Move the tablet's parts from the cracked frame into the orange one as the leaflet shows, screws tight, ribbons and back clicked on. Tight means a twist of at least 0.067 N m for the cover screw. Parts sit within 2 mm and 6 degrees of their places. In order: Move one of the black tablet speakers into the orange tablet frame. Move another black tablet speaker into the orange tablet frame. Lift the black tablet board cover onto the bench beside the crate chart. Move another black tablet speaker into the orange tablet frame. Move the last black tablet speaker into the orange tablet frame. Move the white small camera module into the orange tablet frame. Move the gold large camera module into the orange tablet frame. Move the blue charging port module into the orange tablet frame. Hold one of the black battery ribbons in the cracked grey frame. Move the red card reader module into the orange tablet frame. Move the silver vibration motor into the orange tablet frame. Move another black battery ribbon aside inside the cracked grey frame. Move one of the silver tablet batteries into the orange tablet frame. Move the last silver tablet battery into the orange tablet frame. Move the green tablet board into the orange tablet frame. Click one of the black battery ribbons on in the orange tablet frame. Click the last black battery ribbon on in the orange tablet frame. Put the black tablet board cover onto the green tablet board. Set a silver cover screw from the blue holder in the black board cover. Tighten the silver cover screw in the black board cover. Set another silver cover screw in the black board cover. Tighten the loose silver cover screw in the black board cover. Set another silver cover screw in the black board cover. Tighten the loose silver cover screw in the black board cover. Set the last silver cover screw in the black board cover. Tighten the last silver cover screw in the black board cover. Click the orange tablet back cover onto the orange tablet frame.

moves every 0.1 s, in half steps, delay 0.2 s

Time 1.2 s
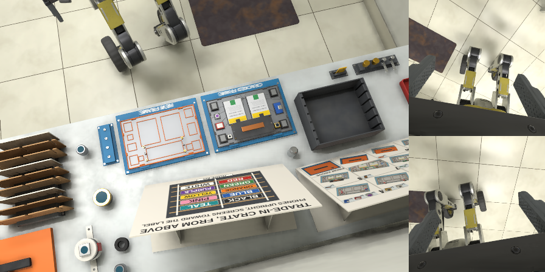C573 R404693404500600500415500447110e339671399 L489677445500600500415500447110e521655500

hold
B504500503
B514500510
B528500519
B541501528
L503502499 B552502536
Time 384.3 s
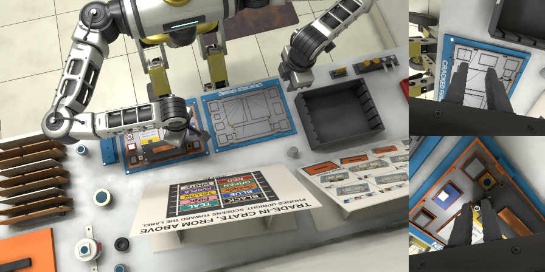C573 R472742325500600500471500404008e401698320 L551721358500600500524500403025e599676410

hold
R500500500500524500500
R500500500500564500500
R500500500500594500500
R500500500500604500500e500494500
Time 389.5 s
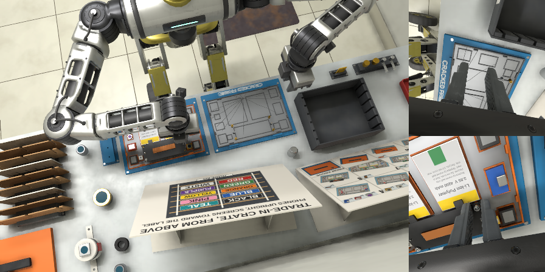C573 R472742325500600500591500542013e401699320 L551721358500600500524500403025e599676410

R500500500500396500500
R500500500500396500500
R500500500500396500500
R500500500500394500500
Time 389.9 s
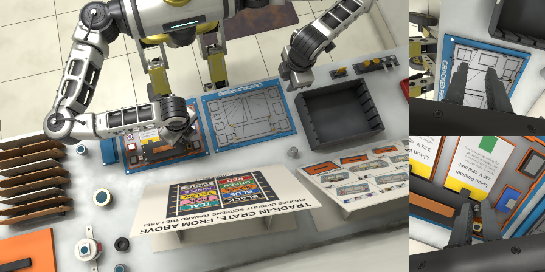C573 R472742325500600500545500589013e401699320 L551721358500600500524500403025e599676410

R500500500500394500500
R502500501500396500500
R502500501500396500500
R500500500500396500500e498492499
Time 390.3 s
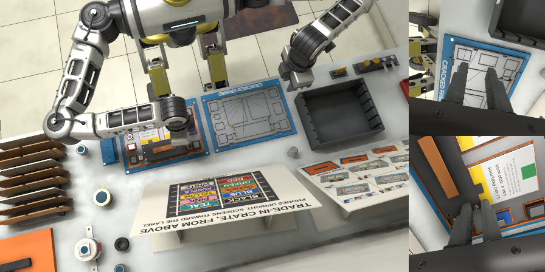C573 R472742325500600500469500595013e401699320 L551721358500600500524500403025e599676410

R498500499500396500500
R498500499500394500500
R500500500500394500500
R501502503500396500500
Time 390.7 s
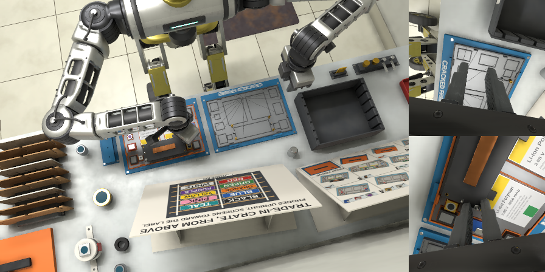C573 R472742325500600500412500547013e401698320 L551721358500600500524500403025e599677410

R500500500500396500500
R500500500500396500500
R500500500500396500500
R500500500499394502500
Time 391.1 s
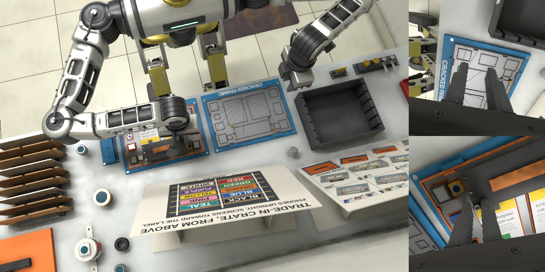C573 R472742325500600500404500471013e401698320 L551721358500600500524500403025e599677410

R500500500499394502500
R498500499500398500500
R498502499500432500500
R500502500500472500500
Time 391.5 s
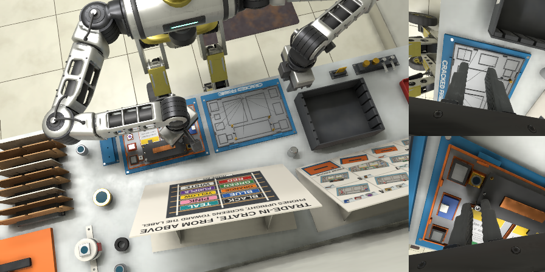C573 R472742325500600500460500408013e401698319 L551721358500600500524500403025e599677410

hold
R500500500
hold
hold
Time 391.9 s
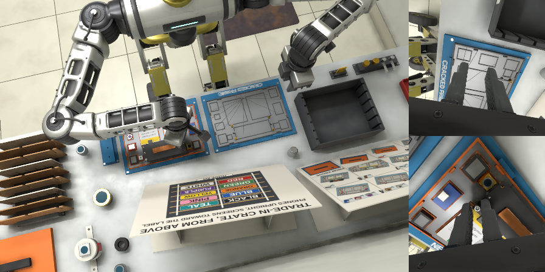C573 R472742325500600500472500404013e401698319 L551721358500600500524500403025e599677410

R500500500500500500487
hold
hold
hold
R500500500500516500500
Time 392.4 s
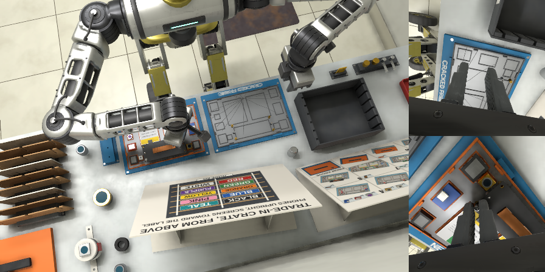C573 R472742325500600500472500404008e401698320 L551721358500600500524500403025e599677410

R500500500500556500500e500492500
R500500500500590500500
R501498503500602500500
R501498503500604500500
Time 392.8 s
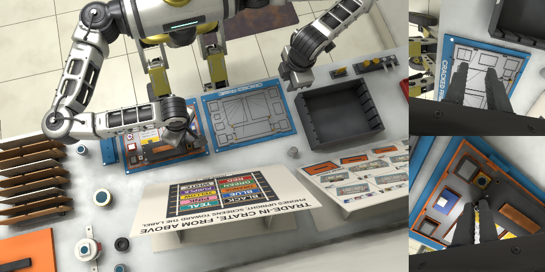C573 R472742325500600500439500421008e401697319 L551721358500600500524500403025e599676410

R501498503501604498500
R502498501501604498500
R502498501500604500500
R502498501500594500500
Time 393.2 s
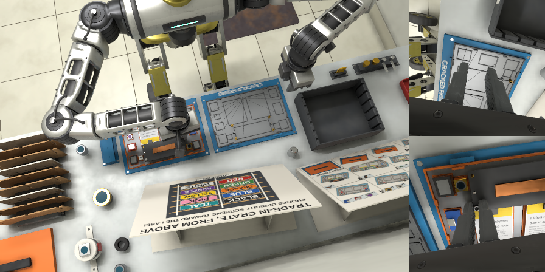C573 R472742325500600500401500485008e401698320 L551721358500600500524500403025e599676410

R502498501501568498500
R502498501501546498500
R502498501500536500500
R500500500500496500500
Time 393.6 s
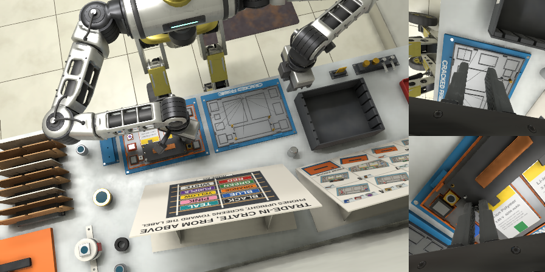C573 R472742325500600500407500538008e401698320 L551721358500600500524500403025e599676410

hold
hold
hold
hold
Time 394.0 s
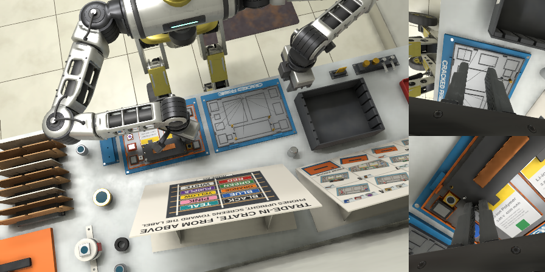C573 R472742325500600500407500536008e401698320 L551721358500600500524500403025e599676410

R500498500500498500514
R500496500500494500506
R500496500500464500500
R500500500500430500500
R500500500500414500500
R500500500500412500500
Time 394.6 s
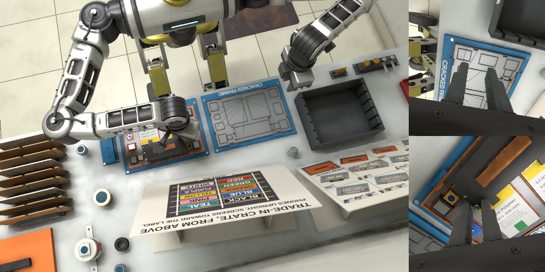C573 R472742325500600500402500519014e401698320 L551721358500600500524500403025e599676410

R500500500500412500500
R500500500500412500500
R500500500500410500500
R500500500500410500500
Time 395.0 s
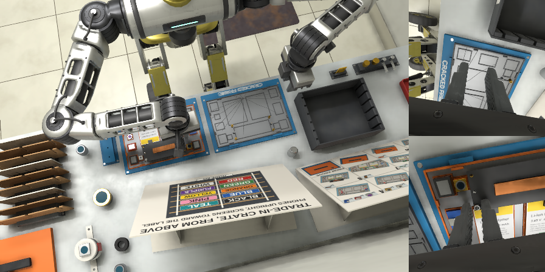C573 R472742325500600500411500455014e401698320 L551721358500600500524500403025e599676410

R500500500500412500500
R500500500500418500500
R500500500500448500500
hold
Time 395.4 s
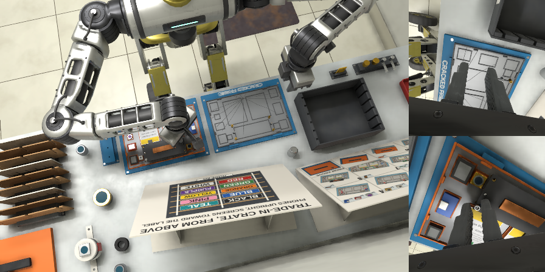C573 R472742325500600500457500410014e401698320 L551721358500600500524500403025e599676410

hold
R500500500500500500500
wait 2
R500500500500500500486
hold
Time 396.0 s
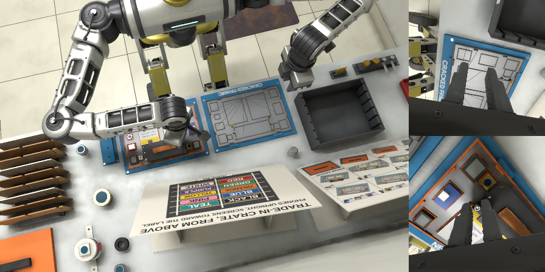C573 R472742325500600500471500404014e401698320 L551721358500600500524500403025e599676410

hold
hold
R499500502500524500500
R499500502500564500500
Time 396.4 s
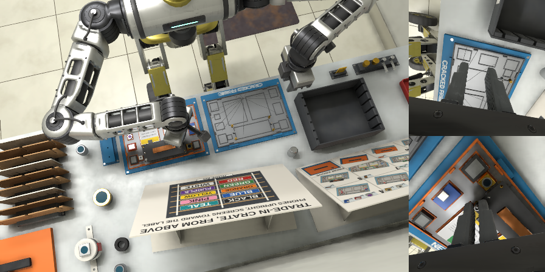C573 R472742325500600500471500404007e401698320 L551721358500600500524500403025e599676410

R499500502500594500500
R499500502502604501500
R499500502502604501500
R500500500500604500500e500494500
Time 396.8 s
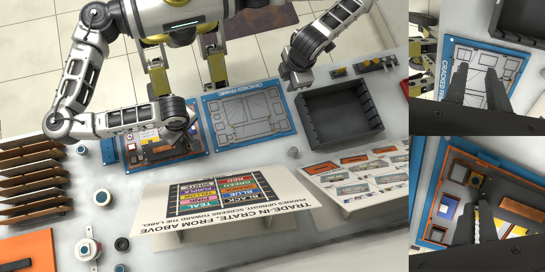C573 R472742325500600500422500437007e401698320 L551721358500600500524500403025e599676410

R502500501500604500500
R502500501500604500500
R502500501500604500500
R502500501501604498500
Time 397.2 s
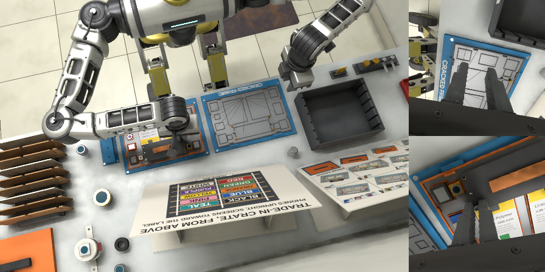C573 R472742325500600500400500509007e401698320 L551721358500600500524500403025e599676410

R502500501501604498500
R502500501501606498500
R502500501500606500500
R502500501500604500500
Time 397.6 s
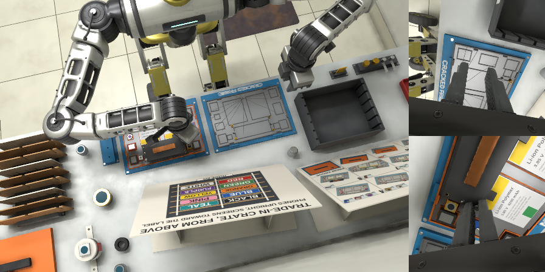C573 R472742325500600500435500576007e401699320 L551721358500600500524500403025e599676410

R502500501500604500500
R502500501499604497500e500496500
R502500501498604499500
R502500501500604500500
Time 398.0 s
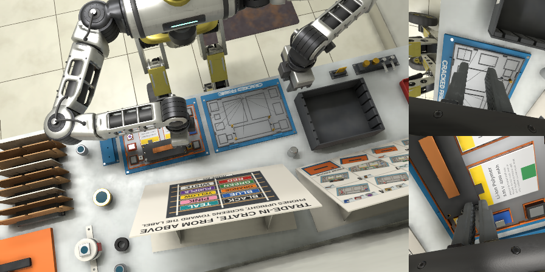C573 R472742325500600500507500600007e401699320 L551721358500600500524500403025e599676410

R502500501501606498500
R502500501501606498500
R502500501500604500500
R502502501500604500500
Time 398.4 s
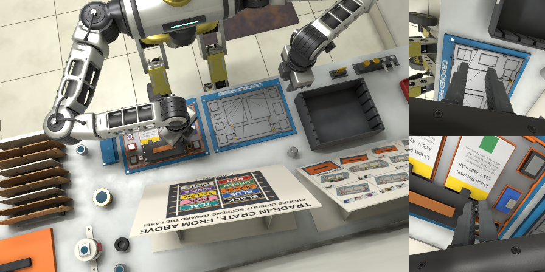C573 R472742325500600500575500566007e401699320 L551721358500600500524500403025e599676410

R502502501500604500500
R500502500500604500500
R500502500500604500500
R500500500500606500500
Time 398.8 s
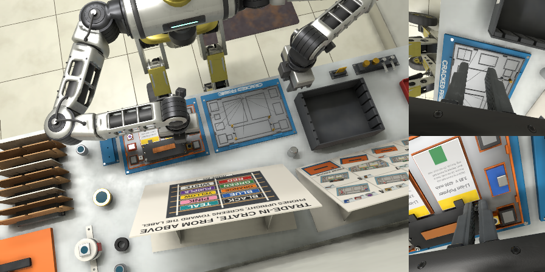C573 R472742325500600500600500495007e401700320 L551721358500600500524500403025e599676410

R500500500500606500500
R500500500500604500500
R500500500500580500500
R499500502500540500500
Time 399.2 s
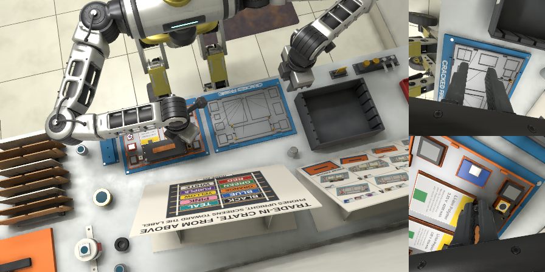C573 R472742325500600500562500421007e401701320 L551721358500600500524500403025e599676410

hold
hold
R499500502500500500514
R500500500500500500506
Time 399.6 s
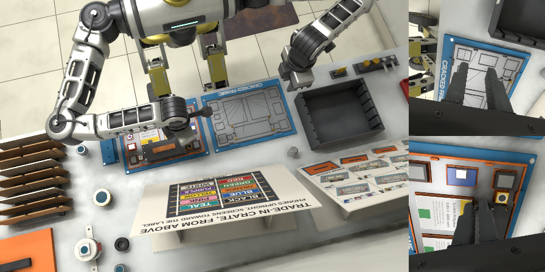C573 R472742325500600500554500416007e401701320 L551721358500600500524500403025e599676410

hold
hold
R500500500500492500500
R500500500500456500500e498492499
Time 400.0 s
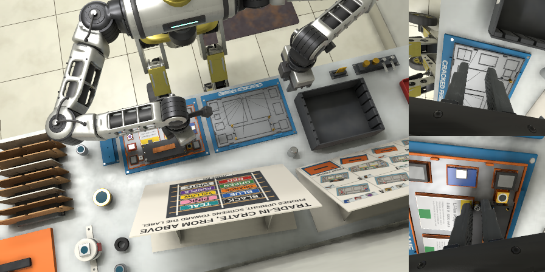C573 R472742325500600500553500415013e401701320 L551721358500600500524500403025e599676410

R500500500500418500500
R500500500500400500500
R500500500500396500500
R500500500500396500500
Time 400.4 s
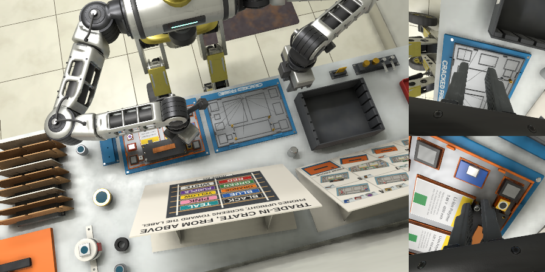C573 R472742325500600500587500451013e401700320 L551721358500600500524500403025e599677410

R500500500500396500500
R498500499500396500500
R498500499500396500500
R500500500500394500500
